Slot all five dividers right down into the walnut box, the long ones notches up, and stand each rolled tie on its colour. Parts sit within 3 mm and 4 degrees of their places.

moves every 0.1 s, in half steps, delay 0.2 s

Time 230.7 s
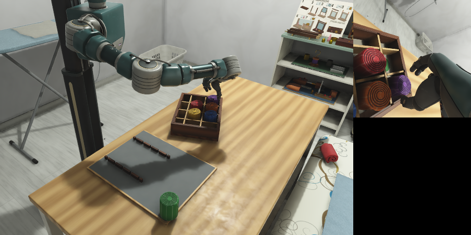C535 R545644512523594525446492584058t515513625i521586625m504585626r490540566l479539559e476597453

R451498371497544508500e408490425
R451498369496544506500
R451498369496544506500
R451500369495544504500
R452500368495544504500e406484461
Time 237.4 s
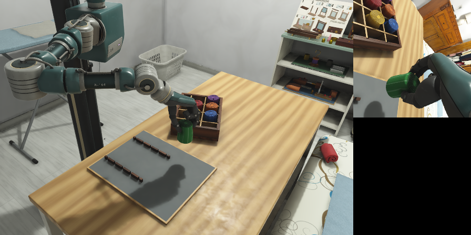C535 R511632437525594477582492557035t517521625i521571626m504571625r490540566l479539559e400585420

R529498640
R529500640
R530500642e609512513
R530500642e616510521
R530498642501498497500
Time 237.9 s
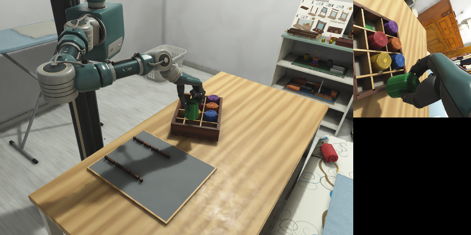C535 R518633472525594477581493558035t517521625i521571626m504571625r490540566l479539559e419588420

R528498643
R527500639
R525500627e613512563
R521504607e593508562
R512520571500500500500
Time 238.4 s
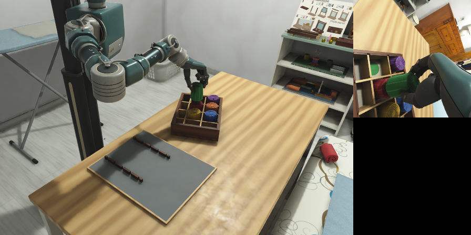C535 R526633507526594477581492558035t517521625i521571626m504571625r490540566l479539559e451592431

R504536540
R502536514
R501526506
R499512503
hold
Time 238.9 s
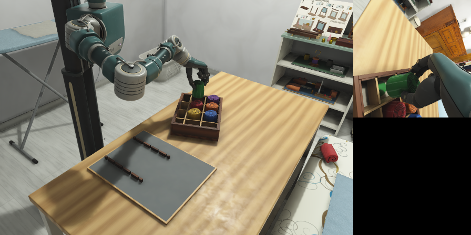C535 R528639520525594477581493558035t517521625i521571626m504571625r490540566l479539559e465596441

hold
hold
hold
R498500501
R500500500
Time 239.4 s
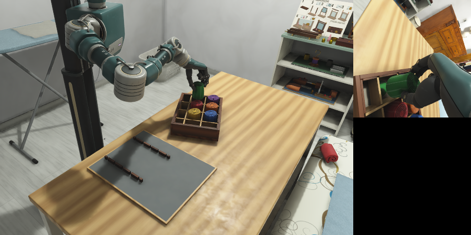C535 R528640520525594477581493558034t517521625i521571626m504571625r490540566l479539559e465597441

hold
hold
hold
R499502503
R500508504501500502500
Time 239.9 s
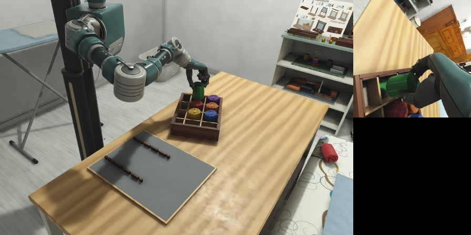C535 R529641520525594477581493558034t517521625i521571626m504571625r490540566l479539559e465597441

R500520504
R499530503
R499540503
R499542503
R497542503
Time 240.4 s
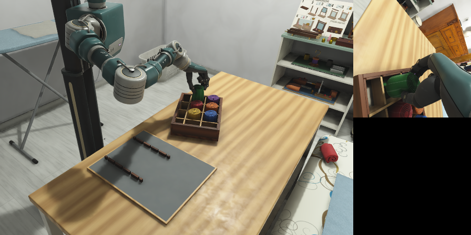C535 R529645520524594477581493558034t517521625i521571626m504571625r490540566l479539559e465599442

R497536503
R499526503
R501514502e498504501
Re499496498
hold
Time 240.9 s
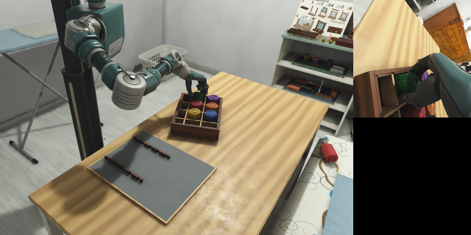C535 R529654520525594477581493558034t517521625i521571626m504571625r490540566l479539559e463605442

hold
Rt499492500i500505500m500507500
Rt498491500m500508500
Rm500508500
Rm500508500
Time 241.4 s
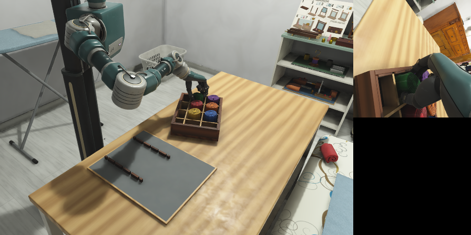C535 R529655520525594477581493558041t517518625i521573626m504574625r490540566l479539559e463605442

Rm500507500
hold
hold
hold
hold
R497490503
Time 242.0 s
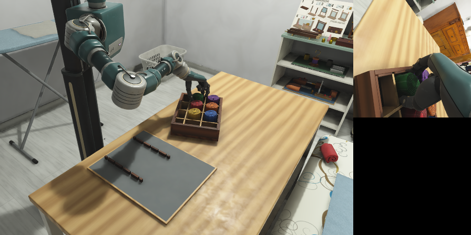C535 R529655520525594477581493558053t515512625i521576626m504585625r490540566l479539559e463605442

R497478503
R498450501
R493426499
R471408498
R444406496e485444476
R414418492e472446471
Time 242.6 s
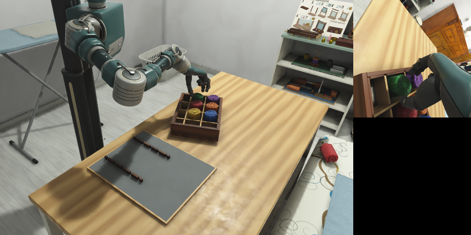C535 R528646520525594477581493558053t515512625i521576626m504585625r490540566l479539559e464600441

R399436490
R416462493
R449484499
R478498501
hold
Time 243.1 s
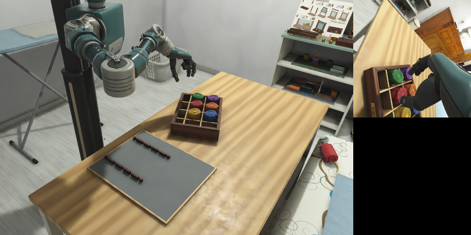C535 R509627518525594477581492558053t515512625i521576626m504585625r490540566l479539559e458589435

hold
hold
hold
hold
hold
